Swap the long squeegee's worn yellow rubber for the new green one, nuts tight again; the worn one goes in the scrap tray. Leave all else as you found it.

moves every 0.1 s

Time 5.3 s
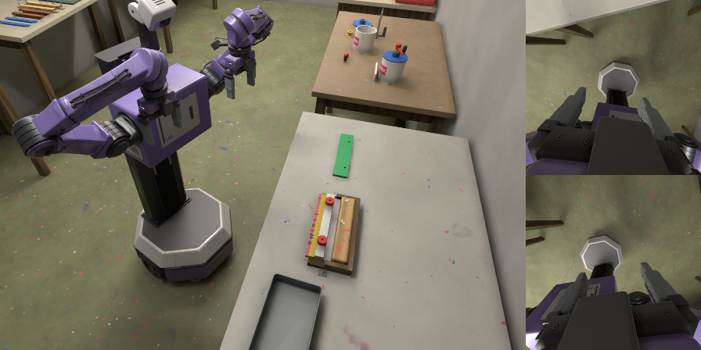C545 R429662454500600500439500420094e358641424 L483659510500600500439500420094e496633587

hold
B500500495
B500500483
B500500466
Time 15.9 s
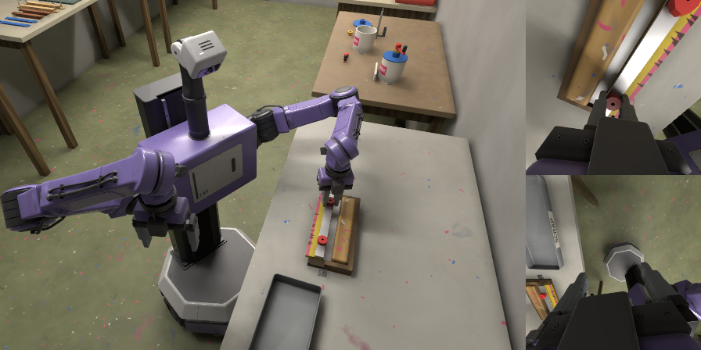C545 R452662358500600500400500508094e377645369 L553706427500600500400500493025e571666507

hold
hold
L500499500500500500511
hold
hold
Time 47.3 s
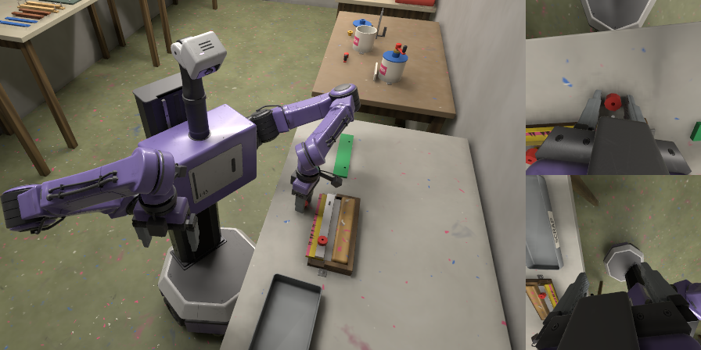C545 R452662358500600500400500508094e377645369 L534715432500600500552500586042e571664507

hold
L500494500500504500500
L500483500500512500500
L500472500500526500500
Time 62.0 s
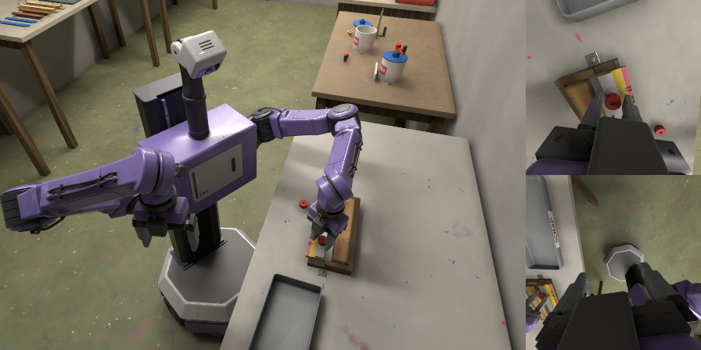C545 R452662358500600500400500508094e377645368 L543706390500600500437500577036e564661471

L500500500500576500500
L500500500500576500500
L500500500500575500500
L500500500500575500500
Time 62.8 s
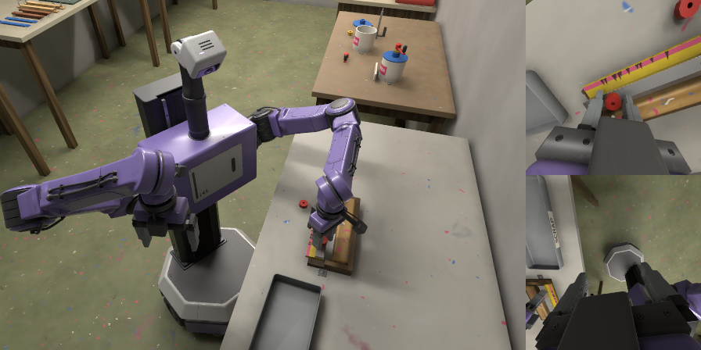C545 R452662358500600500400500508094e377645368 L543706390500600501583500555036e562656472

L500500500500576500500
L500500500500576500500
L500500500500575500500
L500500500500575500500
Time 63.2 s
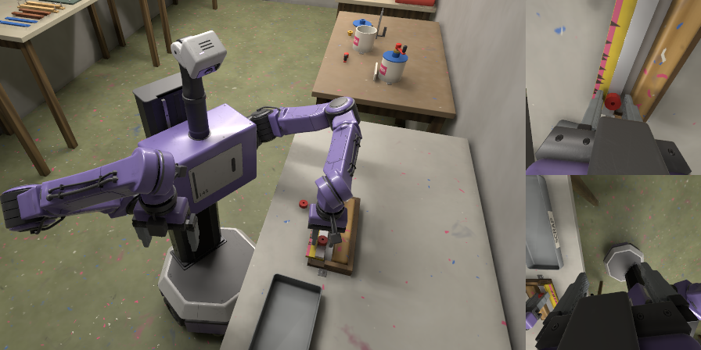C545 R452662358500600500400500508094e377645368 L543706390501600500597499475036e562655472

L500500500500576501500
L500500500500576501500
L500500500500576500500
L500499500500576500500
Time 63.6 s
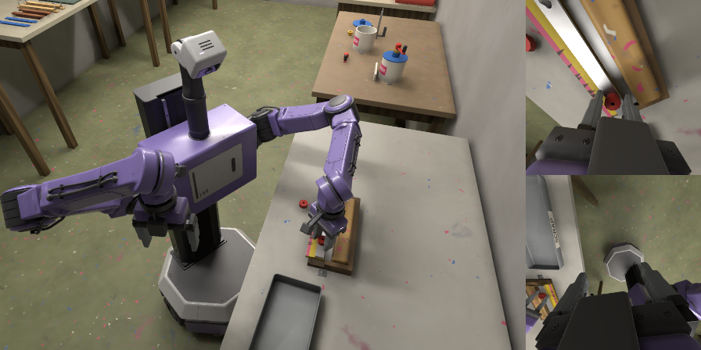C545 R452662358500600500400500508094e377645368 L543706390500600500555500417036e561654472

L500499500500576500500
L500500500500576500500
L500500501500575500500
L500500501500572500500
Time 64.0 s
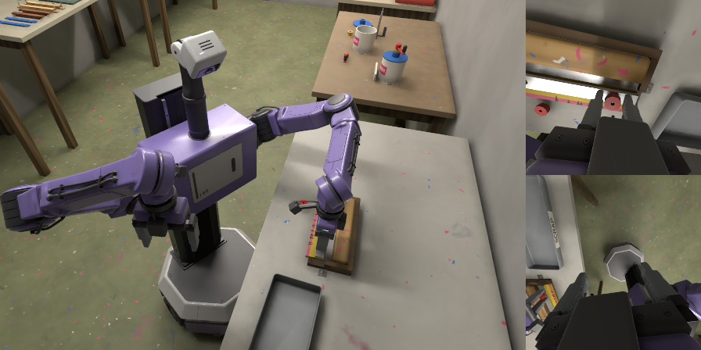C545 R452662358500600500400500508094e377645368 L543706390500600500465500406036e560653473

L500499501500552500500
L500500500500530500500
hold
hold
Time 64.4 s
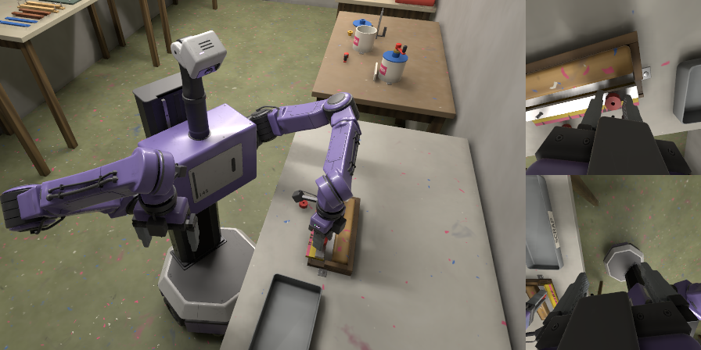C545 R452662358500600500400500508094e377645368 L543706390500600500434500425036e560652473

L500500500
hold
L500499500500500500464
hold
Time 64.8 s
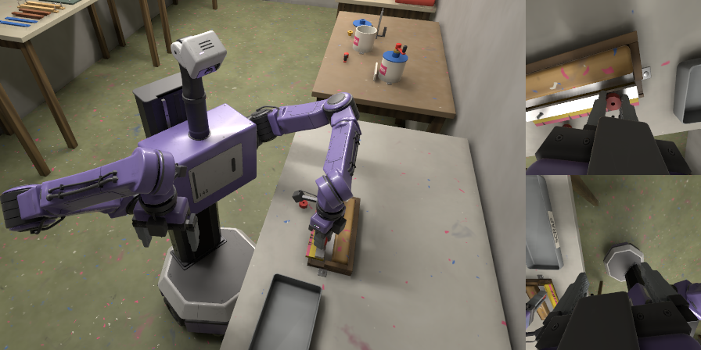C545 R452662358500600500400500508094e377645368 L543706390500600500434500425025e560652473

hold
hold
L500500500500487500500
L500500500500465500500
L500500500500443500500
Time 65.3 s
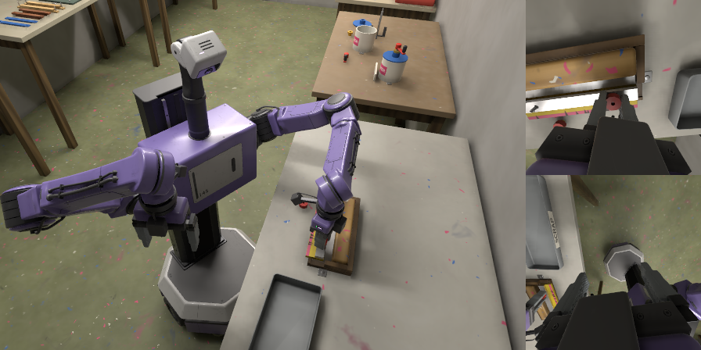C545 R452662358500600500400500508094e377645368 L543706390500600500450500414025e560652473

L500500500500431500500
L500500500500426500500
L500500500500425500500e502506498
L500500500500424500500
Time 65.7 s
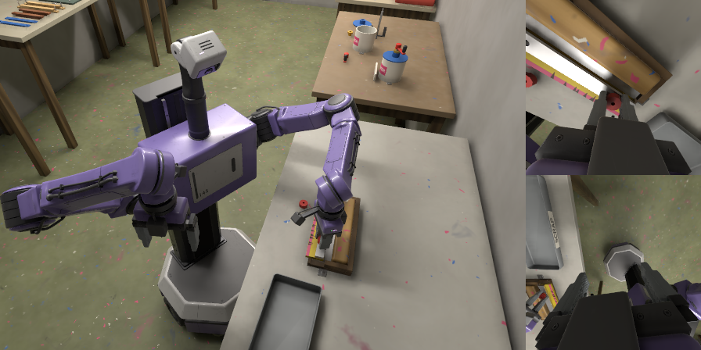C545 R452662358500600500400500508094e377645368 L543706391500600500528500404025e561653473

L500499500500424500500
L500500500500424500500
L500500499500424500500
L500500499500424500500
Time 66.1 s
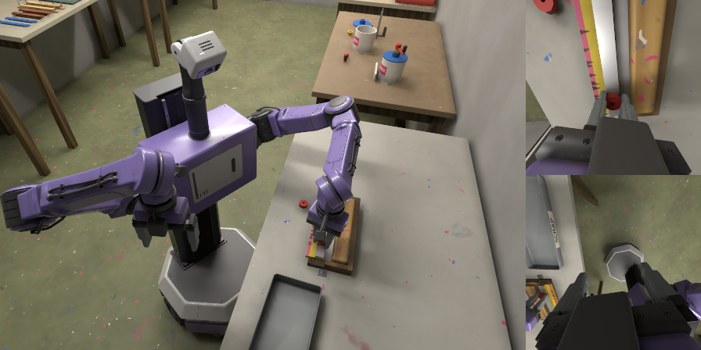C545 R452662358500600500400500508094e377645369 L543706391500600500590500456025e561655472

L500500499500424500500
L500500499500424500500
L500500500500424500500
L501500500500425500500
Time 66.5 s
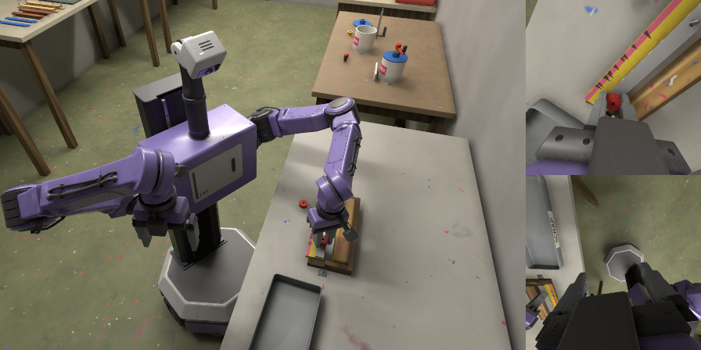C545 R452662358500600500400500508094e377645369 L543706391500600500593500538025e562656472

L501500500500425500500
L501500500500424500500
L501500500500424500500e503508498
L501500500501424500500
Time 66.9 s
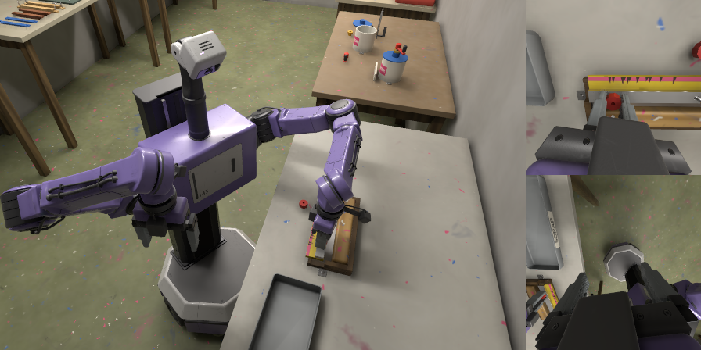C545 R451662358500600500400500508094e377645369 L543706390500600500534500594025e563657472

L501500500501424500500
L501500500501424500500
L500500500501424500500
L500500500501424500500
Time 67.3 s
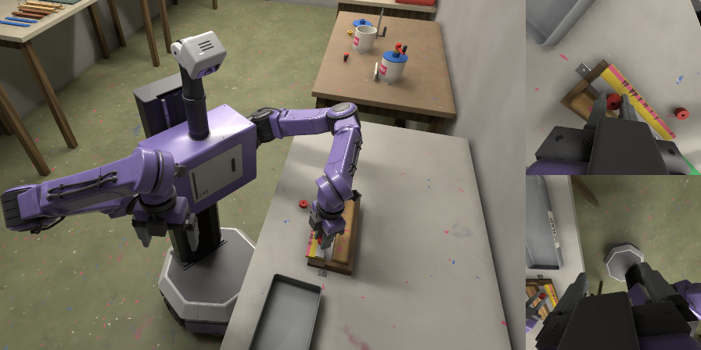C545 R451662358500600500400500508094e377645369 L543706390500600500453500588025e563660471

L500500500500424500500
L500500500500424500500
L500500500500424500500
L500500500500437500500
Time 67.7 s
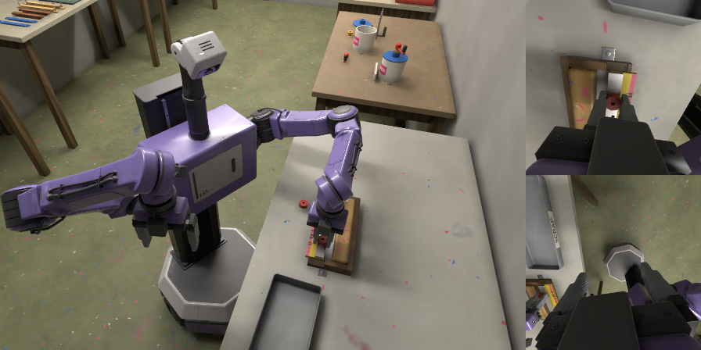C545 R452662358500600500400500508094e377645369 L543706390500600500403500524025e564662471

L500500500500459500500
hold
hold
hold
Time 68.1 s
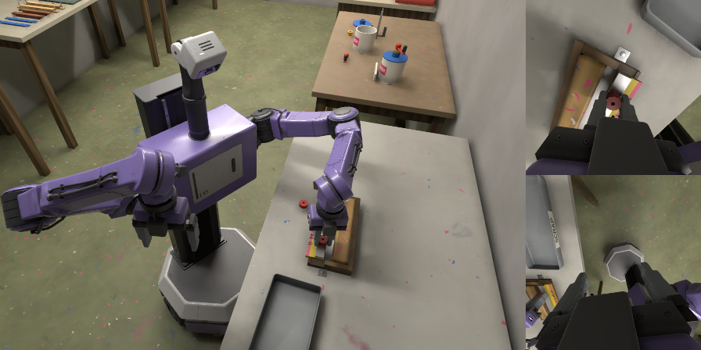C545 R452662358500600500400500508094e377645369 L543706390500600500400500499025e564663471

hold
L500500500500500500511
hold
hold
hold
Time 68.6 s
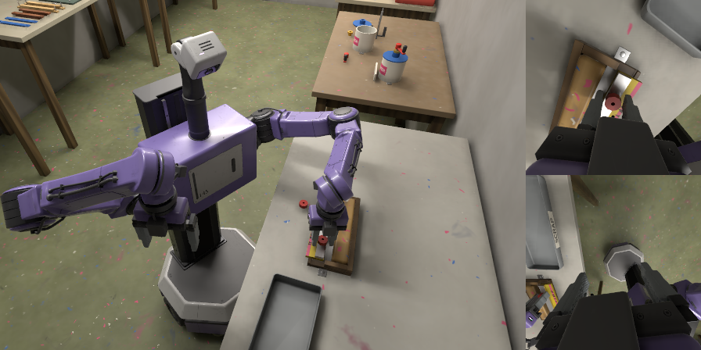C545 R452662358500600500400500508094e377645369 L543706390500600500400500499036e564663471

L500499500500504500500
L500499500500523500500
L500499500500546500500
L500500500500564500500
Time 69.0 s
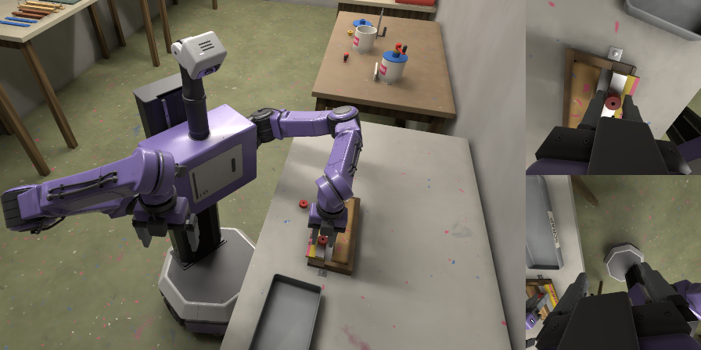C545 R452662358500600500400500508094e377645369 L543705390500600500404500527036e564662471

L500500501500572500500
L500500500500575500500
L500500500500576500500
L500500500500576500500
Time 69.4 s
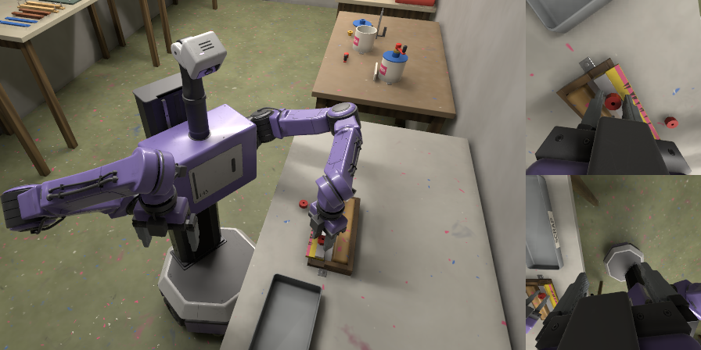C545 R452662358500600500400500508094e377645369 L543706390500600500454500589036e563660471

L500500500500576500500
L500499500500575500500
L500500500500575500500
L500499500500576500500
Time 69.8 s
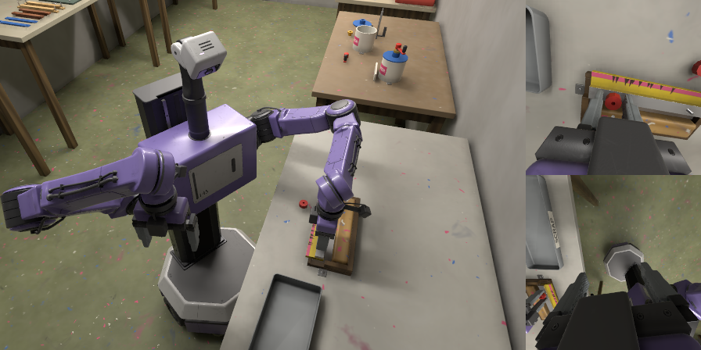C545 R452662358500600500400500508094e377645369 L543705390500600500535500594036e562658472

L500500500500576500500
L500500500500576500500
L500500500500576500500
L500500500500576500500
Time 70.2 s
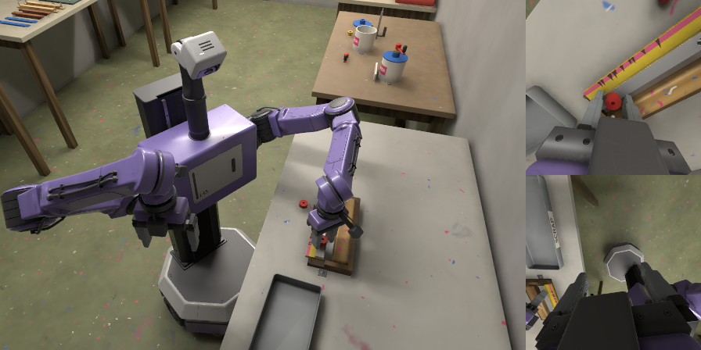C545 R452662358500600500400500508094e377645369 L543706390500600500593500536036e561656472

L500500501500576500500
L500500500500575500500
L500500500500575500500
L500500500500576501500
